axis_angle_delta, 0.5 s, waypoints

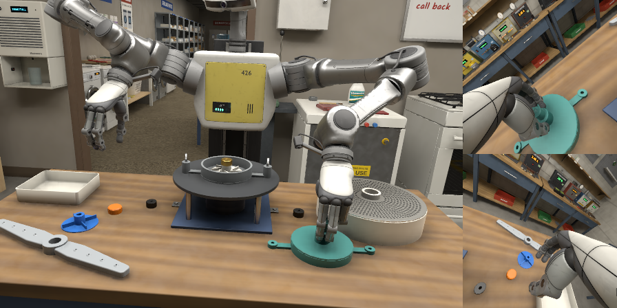R 577 -285 999, 0 1 -100, 91 -42 -1, 51, tips 13 17 134, 26 84 136, 7 84 135, -11 44 72. L 721 229 870, -1 0 -100, -99 11 0, 28, tips 15 -27 134, 26 -71 136, 7 -71 136, -11 -47 60. Base. Camera 1382 57 1245, -95 -5 -31, -6 100 4

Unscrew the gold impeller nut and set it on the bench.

right position: -0.6 6.4 0.4; rotation: -0.01 0.01 -1.00 51.8; gripper: 5.2; thumb: 0.0 0.0 0.0; index: 0.0 0.0 0.0; middle: 0.0 0.1 0.0; ring: 0.0 0.0 0.0
left position: 0.0 0.6 6.4; gripper: 5.0; thumb: -0.1 1.0 0.0; index: 0.0 -1.3 0.0; middle: 0.0 -1.3 0.0; ring: 0.0 0.2 0.9
base: 0.0 0.0 0.0
